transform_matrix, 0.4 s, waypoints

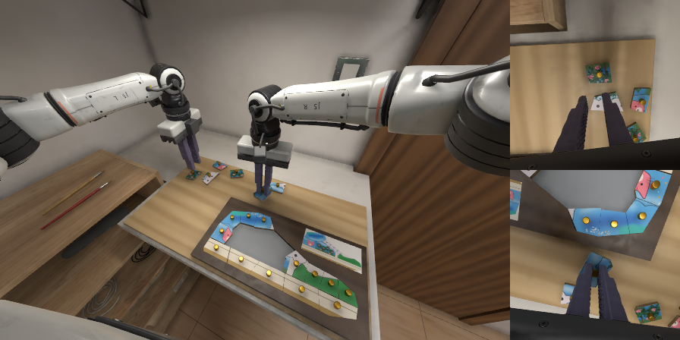R 491 80 76, 0 0 -100, 7 100 0, 11. L 535 331 95, 1 0 -100, 100 -8 1, 24. Base. Camera 151 20 463, 72 18 -67, 24 -97 0
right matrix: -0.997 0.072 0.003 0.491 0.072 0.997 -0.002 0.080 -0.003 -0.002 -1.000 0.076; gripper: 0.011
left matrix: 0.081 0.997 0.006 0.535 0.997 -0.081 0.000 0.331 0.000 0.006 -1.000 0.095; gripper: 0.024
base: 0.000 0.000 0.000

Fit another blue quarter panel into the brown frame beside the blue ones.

right matrix: -0.851 -0.525 -0.001 0.451 -0.525 0.851 -0.003 0.088 0.002 -0.002 -1.000 0.077; gripper: 0.000
left matrix: 0.081 0.997 0.007 0.535 0.997 -0.081 -0.005 0.330 -0.005 0.008 -1.000 0.095
